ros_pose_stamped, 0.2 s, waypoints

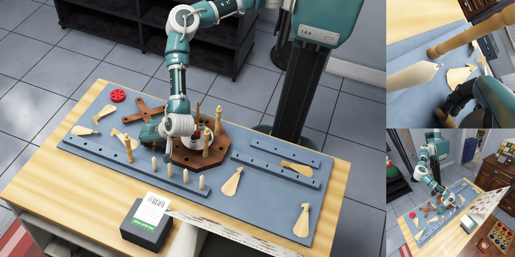R 559 -380 829, -33 -4 -94, 19 -98 -2, 28, tips 15 26 125, 24 68 125, 7 69 125, -10 40 66, -21 39 60. Base. Camera 1282 65 1948, -58 -25 -78, -40 92 1
pose: {position: {x: 0.5587, y: -0.3802, z: 0.8287}, orientation: {x: 0.981, y: 0.097, z: -0.171, w: 0.006}}
gripper: {position: 0.0276}
thumb: {thumb_x: 0.0152, thumb_y: 0.0258, thumb_z: 0.1247}
index: {index_x: 0.0238, index_y: 0.0682, index_z: 0.1254}
middle: {middle_x: 0.0067, middle_y: 0.0686, middle_z: 0.1254}
ring: {ring_x: -0.0102, ring_y: 0.0401, ring_z: 0.0661}
little: {little_x: -0.0214, little_y: 0.0390, little_z: 0.0598}
base: {forward: 0.0000, left: 0.0000, turn_left: 0.000}

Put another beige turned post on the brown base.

pose: {position: {x: 0.5564, y: -0.3821, z: 0.8278}, orientation: {x: 0.979, y: 0.103, z: -0.175, w: 0.008}}
gripper: {position: 0.0275}
index: {index_x: 0.0238, index_y: 0.0678, index_z: 0.1253}
ring: {ring_x: -0.0103, ring_y: 0.0401, ring_z: 0.0661}
little: {little_x: -0.0212, little_y: 0.0391, little_z: 0.0599}
base: {forward: -0.0003, left: -0.0001, turn_left: 0.000}
